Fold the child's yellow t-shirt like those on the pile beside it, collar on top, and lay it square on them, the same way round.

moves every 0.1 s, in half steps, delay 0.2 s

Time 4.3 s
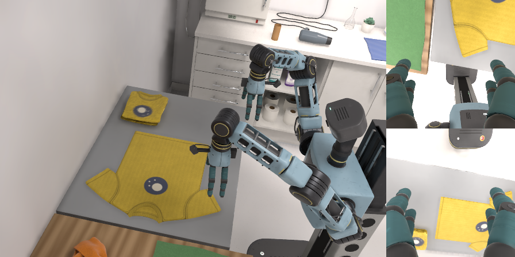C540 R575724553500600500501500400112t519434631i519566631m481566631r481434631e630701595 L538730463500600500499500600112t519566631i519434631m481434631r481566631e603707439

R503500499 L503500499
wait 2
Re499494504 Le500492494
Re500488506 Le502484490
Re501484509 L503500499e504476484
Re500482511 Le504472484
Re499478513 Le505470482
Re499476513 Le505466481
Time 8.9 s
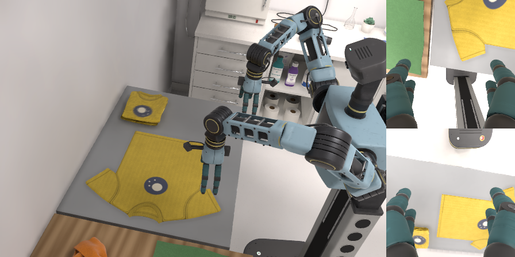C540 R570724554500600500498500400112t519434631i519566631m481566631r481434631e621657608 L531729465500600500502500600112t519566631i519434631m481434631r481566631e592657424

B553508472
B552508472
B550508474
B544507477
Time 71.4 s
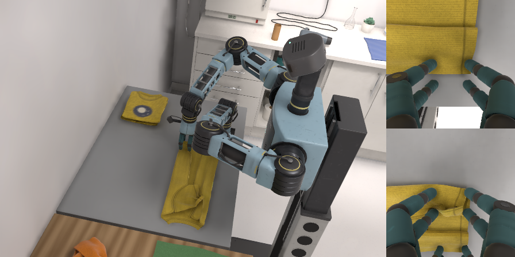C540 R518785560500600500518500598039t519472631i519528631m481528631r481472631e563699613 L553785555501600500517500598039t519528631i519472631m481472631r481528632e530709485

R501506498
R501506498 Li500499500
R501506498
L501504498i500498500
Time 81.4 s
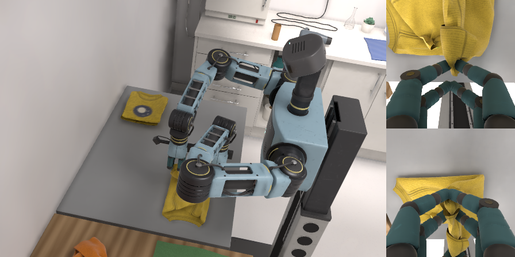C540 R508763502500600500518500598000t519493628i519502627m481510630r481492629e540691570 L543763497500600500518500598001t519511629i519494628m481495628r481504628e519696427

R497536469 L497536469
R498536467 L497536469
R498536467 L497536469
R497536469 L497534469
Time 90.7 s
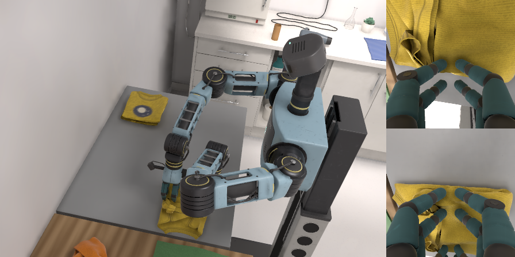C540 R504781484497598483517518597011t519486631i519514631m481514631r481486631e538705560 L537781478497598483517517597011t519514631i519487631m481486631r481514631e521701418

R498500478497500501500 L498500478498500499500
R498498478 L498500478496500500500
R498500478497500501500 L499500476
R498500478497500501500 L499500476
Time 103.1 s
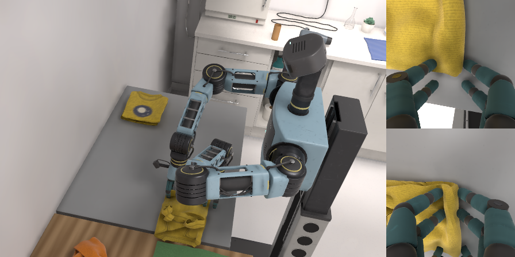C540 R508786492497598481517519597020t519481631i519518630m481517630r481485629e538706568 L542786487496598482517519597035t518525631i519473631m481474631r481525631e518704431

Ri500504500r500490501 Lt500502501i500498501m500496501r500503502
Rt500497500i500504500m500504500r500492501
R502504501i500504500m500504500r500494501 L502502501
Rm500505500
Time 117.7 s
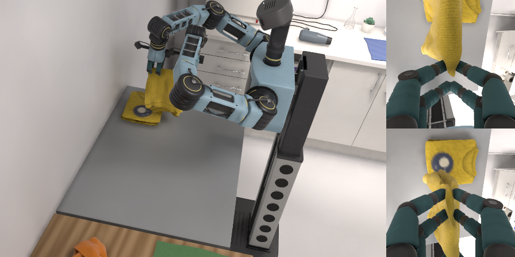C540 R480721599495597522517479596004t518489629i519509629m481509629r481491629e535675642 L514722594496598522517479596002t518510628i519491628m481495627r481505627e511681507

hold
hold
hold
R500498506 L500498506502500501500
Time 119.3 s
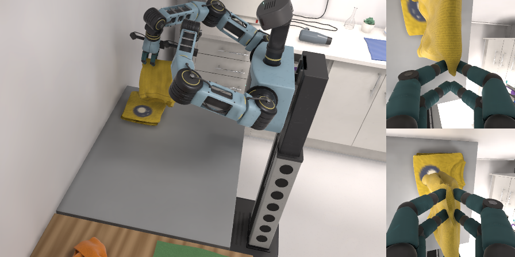C540 R473719614491597523517478596004t518489629i519509629m481509629r481491629e537675649 L507720609492594532516469594002t518510629i519492628m481495627r481505627e510682516

R487496551503500503500 L488496549513498505500
R489496551502498505500 L488496549513498505500
R490498550 L490498548513498505500
R491498550 L492498548513498505500
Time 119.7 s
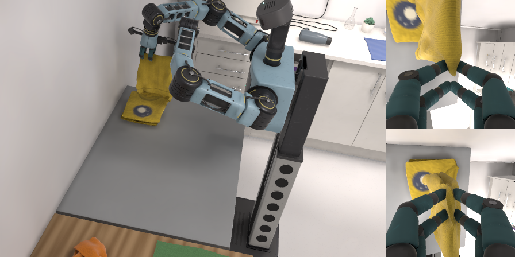C540 R469719623490597524517478596004t518489629i519509629m481509629r481491629e538676653 L503720617490592538516463592002t518510629i519492628m481495627r481505627e510683521

R494498549503500503500 L494498549511498504500
R496498550503500503500 L496498550512498502500
R496498550 L496498550512498502500
R498498551503498503500 L497498548512498502500
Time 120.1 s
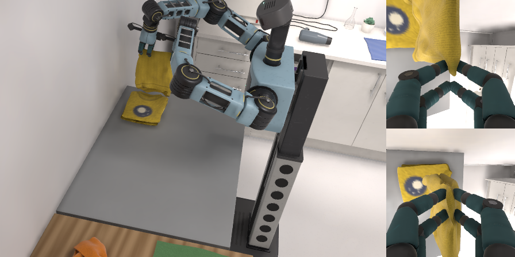C540 R467719631488596524517478596004t518489629i519509629m481509629r481491629e539676658 L502719626488589544516458589002t518510629i519492628m481495627r481505627e511684526

R498498551 L498500549510498502500
R498500551 L498500549510498502500
R498500551501500503500 L498500549510498502500
R498500551503500503500 L498500551512498502500
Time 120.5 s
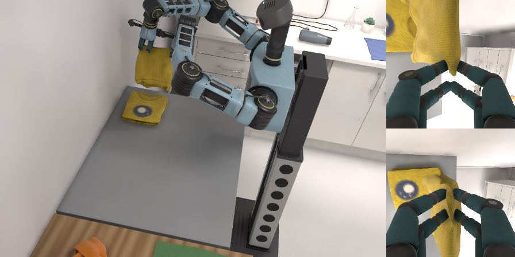C540 R466718640486596526517477596004t518489629i519509629m481509629r481491629e541676662 L500719634487586549515453587002t518510629i519492628m481495627r481505627e512685532

R498500551 L498500551512498502500
R498500549 L498500549512498502500
R498502549504500501500 L498500549510498502500
R500502549 L500500549510498502500
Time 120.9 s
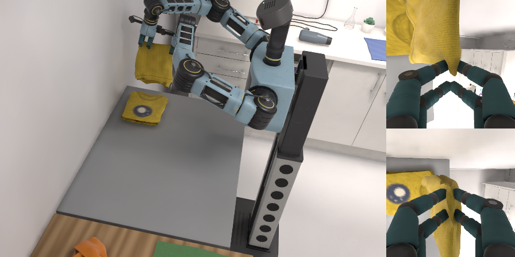C540 R466719649485595526517476596004t518489629i519509629m481509629r481491629e543677666 L500720643486584553515449585002t518510629i519492628m481495627r481505627e513686539

R500502551503500503500 L500502549510500502500
R500502551 L500502549512498502500
R500502549503498503500 L500502549512498502500
R501502548 L502502546510498502500
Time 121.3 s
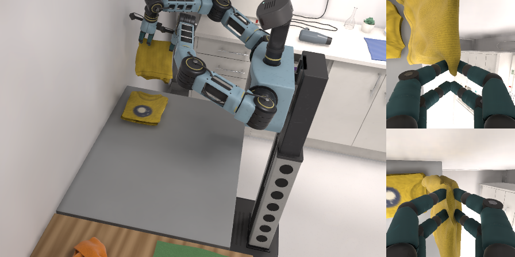C540 R465719657484595527517475595004t518489629i519509629m481509629r481491629e545678670 L499720652485581557514445582002t518510629i519492628m481495627r481505627e515687545

R501502541 L501502541510498502500
R502502535m500463471 L502502533
R501502524502500501500 L503500525508500501500
R503500514 L503500514
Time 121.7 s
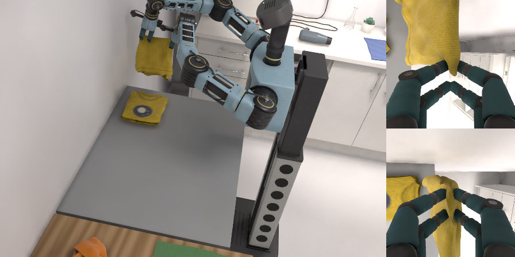C540 R465720666483594528517475595004t518489629i519509629m481509629r481491629e547679673 L499721660484578561514441579002t518510629i519492628m481495627r481505627e518689551

Ri500464472 L502498505504500501500
hold
hold
hold
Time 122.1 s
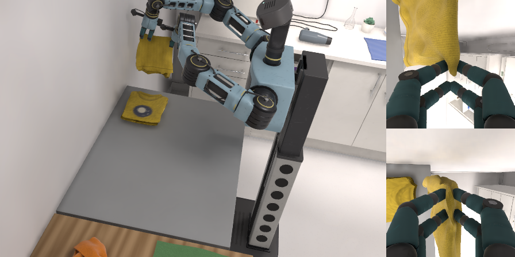C540 R465720670483594528517474595004t518489629i519509629m481509629r481491629e548680674 L499721664484576563514438578002t518510629i519492628m481495627r481505627e520690554

hold
hold
R502498494 L503498493
hold
L503496493
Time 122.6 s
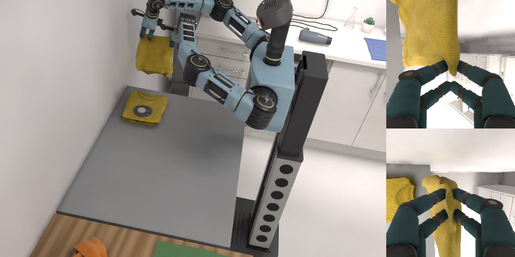C540 R465720670483594528517474595004t518489629i519509629m481509629r481491629e548680674 L499721664483576563514438578002t518510629i519492628m481495627r481505627e520690554

R502498494
R501498496
hold
hold
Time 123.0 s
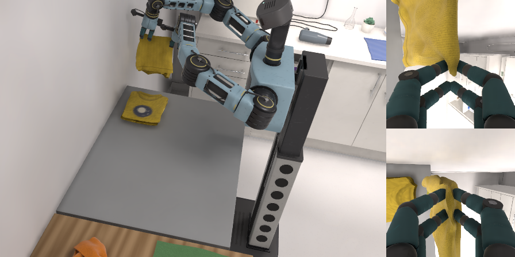C540 R465720669483594529517474595004t518489629i519509629m481509629r481491629e548680674 L499721664483576563514438578002t518510629i519492628m481495627r481505627e520690554

hold
hold
hold
R503504497 L503504497
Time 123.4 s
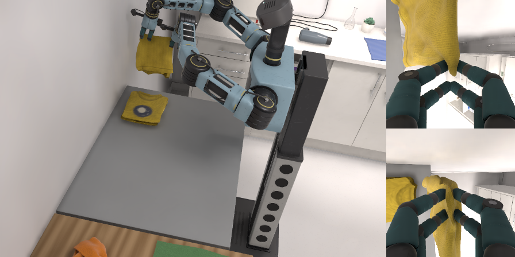C540 R465720669483594528517474595004t518489629i519509629m481509629r481491629e547680674 L499721664483576563514438578002t518510629i519492628m481495627r481505627e520690554

R503510497502500501500 L503510497
R503518497 L503518499
R501524496 L503526499503498499500
R501530498504500501500 L503532499
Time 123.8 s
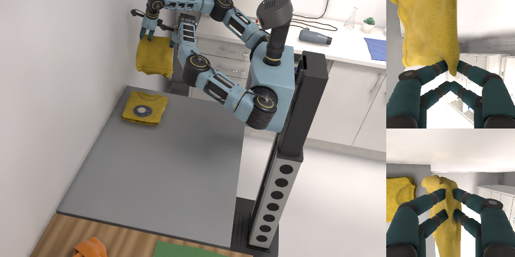C540 R465721669483594529517474595004t518489629i519509629m481509629r481491629e548680674 L499721664483576563514438578002t518510629i519492628m481495627r481505627e520690554

R500534496e496510500 L501534498504500500500
R501536496504500500500e494508498 L501536498504500500500
R501536496 L501536496
R501534496 L503536497
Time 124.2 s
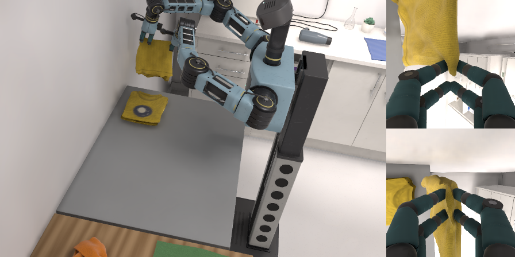C540 R464726669482594530517473595004t518489629i519509629m481509629r481491629e548681675 L499726664483575564513438577002t518510629i519492628m481495627r481505627e519692553

R502534494503500499500 L503536497503500499500
R501534492 L501538492
R500534489504500501500 L499538485
R498534482 L499536476502500501500
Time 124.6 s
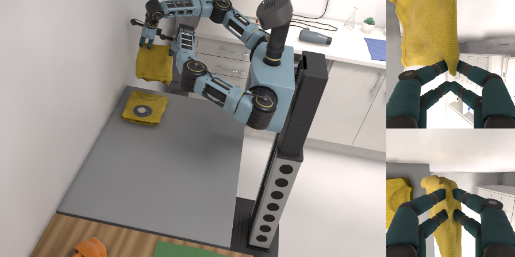C540 R464732669483593531517472594004t518489629i519509629m481509629r481491629e547683675 L499733664484574565513436576002t518510629i519492628m481495627r481505627e518696552

R499534476 L498536471
R498532471503498499500 L500532468
R498528467 L498526465
R498522467 L499520463
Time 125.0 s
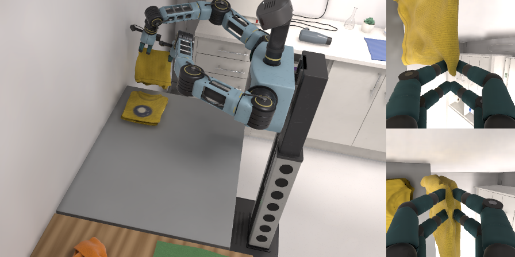C540 R464738667483593533517470594004t518489629i519509629m481509629r481491629e546685675 L498739662484574566513436575002t518510629i519493628m481495627r481505627e515698549

R498516465502500501500 L497512463497500501500
R497510463 L498508461
R496508460 L496504460
R495504457 L497504458497500501500
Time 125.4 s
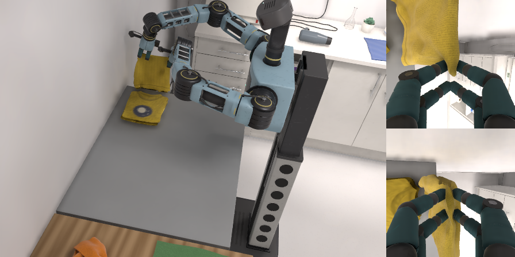C540 R463742662483593533516469594004t518489629i519509629m481509629r481491629e544686672 L497743656483574566513436575002t518510629i519493628m481495627r481505627e513700544

R496504455 L497502458
R496504454 L497502458496500500500
R496504454 L495502457
R496502454 L497504458
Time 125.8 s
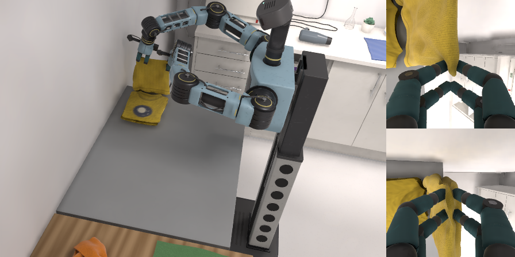C540 R462744655483593534517469594004t518489629i519509629m481509629r481491629e541687669 L496744650483574565514437576002t518510629i519493628m481495627r481505627e511699538

R496502455 L497504458498500499500
R496504455 L497504458498500499500e493494469
R495504457 L495502457496500500500
R495504457497500501500 L497502458
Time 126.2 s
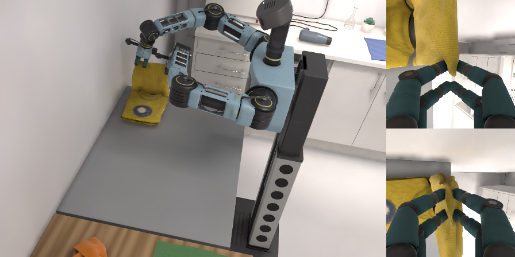C540 R461744648483593534517469594004t518489629i519509629m481509629r481491628e539687665 L496745643483575563514438577002t518510629i519492628m481495627r481505627e509699532

R497504458 L497502458
R497504458 L497504458
R497504458 L496504460497500501500
R495502462 L497504463
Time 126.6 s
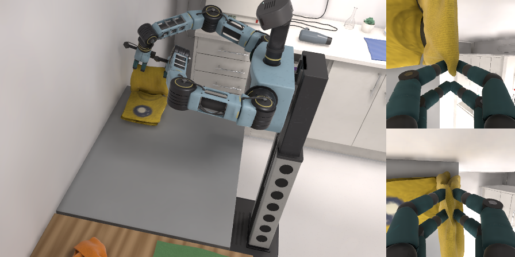C540 R460745641483593533517470594004t518489629i519509629m481509629r481491628e536688661 L494746637483576562514439578002t518510629i519492628m481495627r481505627e508697526

R497502464 L498502465
R498502471 L498502471498500499500
R500502478 L500500478
R501500487 L501500485498500499500
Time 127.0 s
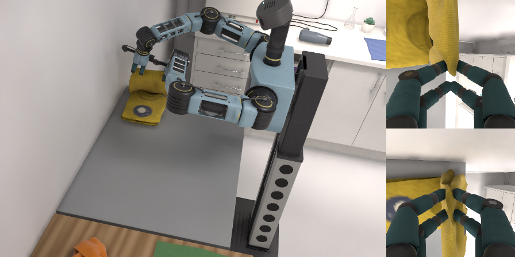C540 R459746635483593533517470594004t518489629i519509629m481509629r481491628e534688656 L494747630482577561514440579002t518510629i519492628m481495627r481505627e507697521

hold
hold
L503498499
hold
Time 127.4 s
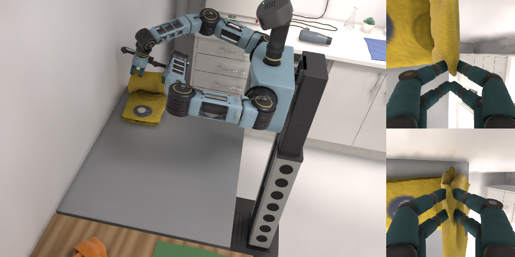C540 R459746632483593533517470594004t518489629i519509629m481509629r481491628e533689654 L493747628483578561514441580002t518510629i519492628m481495627r481505627e507697518

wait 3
R504498501 L503500499
hold
hold
L502498501
hold
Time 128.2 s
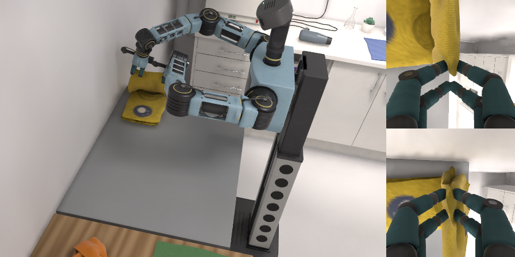C540 R459746632483593533517470594004t518489629i519509629m481509629r481491629e534689655 L493747628483578560514441580002t518510629i519492628m481495627r481505627e507697518

L503498499
hold
R501500496 L502500494
R500502489498500499500 L502500490
R499502480 L499502480497500501500
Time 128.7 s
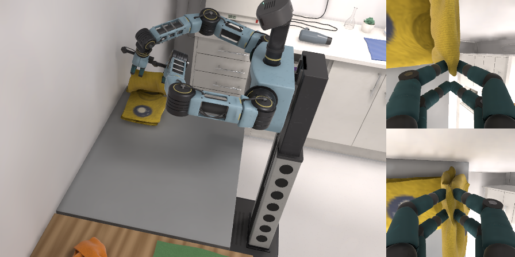C540 R459746632483593533517470594004t518489629i519509629m481509629r481491629e534689655 L493747628483578560514441580002t518510629i519492628m481495627r481505627e507697518

R498504471497500501500 L498504471
R497506464 L495506462497500501500
R497508458497500501500 L495508457497500501500
R496510455497498501500 L496510455496500500500
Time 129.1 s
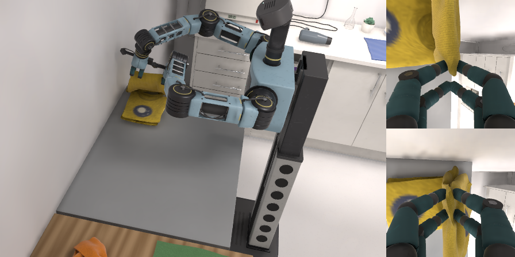C540 R458747629483593531517471594004t518489629i519509629m481509629r481491629e533689653 L493748625482578560514442580002t518510629i519492628m481495627r481505627e507697516

R496512455 L496512455495500502500
R497514458497500501500 L497514458495500502500
R497516458496500500500 L496514460495500502500
R498516461495500502500 L496516460494502500500
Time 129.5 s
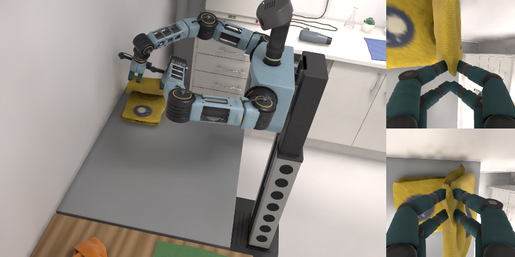C540 R457749622483594530517473595004t518489629i519509629m481509629r481491629e531691648 L491750618482579558514444582002t518510629i519492628m481495627r481505627e507698511

R497518463495500502500 L497518463494502500500
R497520464495500502500 L497520464493500502500
R498522465493500502500 L498522465493500502500
R498522467493500502500 L498522467493500502500
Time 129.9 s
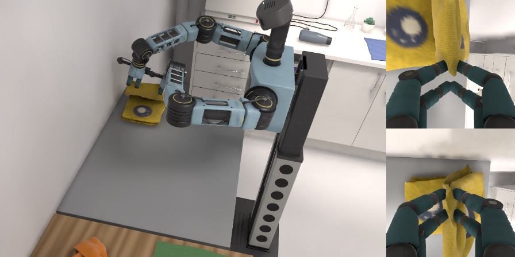C540 R456752616482594528517475595004t518489629i519509629m481509629r481491629e530693644 L491753611482581555515447583002t518510629i519492628m481495627r481505627e508698506

R498524467493498502500 L498524467491500501500e503496486
R497526469493498502500 L497526469491500501500e502498488
R499528470495500502500 L497528469490500503500
R498528471495500502500 L498530471
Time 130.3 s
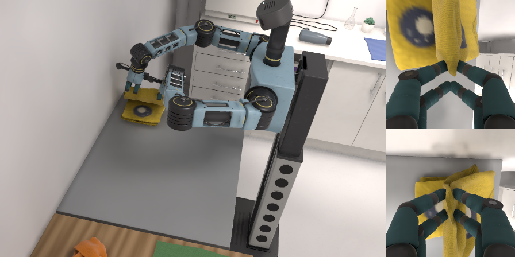C540 R455756610482595524517479596004t518489629i519509629m481509629r481491629e529695640 L490757606481583552515450585002t518510629i519492628m481495627r481505627e509699502

R500530472495500502500 L500530472493500502500t500474484
R500530472493500502500 L497530473493500502500
R499532474493500502500 L497530473493500502500
R499532474493500502500 L499532474493500502500
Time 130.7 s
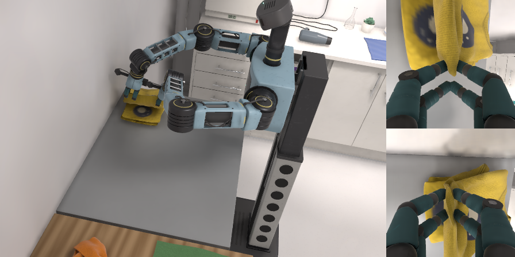C540 R455761605481596521517482597004t518489629i519509629m481509629r481491629e528698636 L489762601481585549516454587002t518510629i519492628m481495627r481505627e509699500

R499532476495500502500 L499532476493500502500
R499534476495500502500 L499534476493500502500
R499536476495500502500 L499534476493500502500
R500534478495500502500 L500534478493498502500
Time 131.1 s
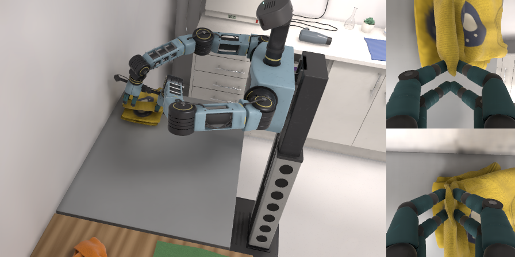C540 R454767601481597518517486597004t518489629i519509629m481509629r481491629e528702633 L488767596480587545516457589002t518510629i519492628m481495627r481505627e509701498

R501532481495498502500 L501532481493500502500
R501528485495500502500 L501528485
R502522488 L501522487496500500500
R501516492497500501500 L501516492
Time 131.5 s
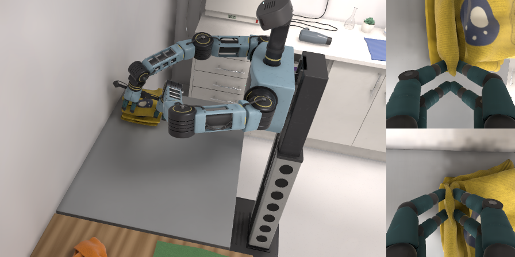C540 R453772597480597515517488598004t518489629i519509629m481509629r481491629e528705630 L488773593480589542516461591002t518510629i519492628m481495627r481505627e510703497

hold
hold
hold
hold
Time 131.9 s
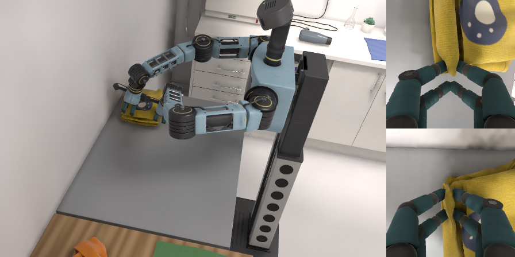C540 R453774595480597514517490598004t518489629i519509629m481509629r481491629e528707628 L488776591479589541516462591002t518510629i519492628m481495627r481505627e510704497

hold
hold
L499500502
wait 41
R503500503498500499500 L502494505
R503494508 L503488508
R506486513496500499500 L504478512501500503500
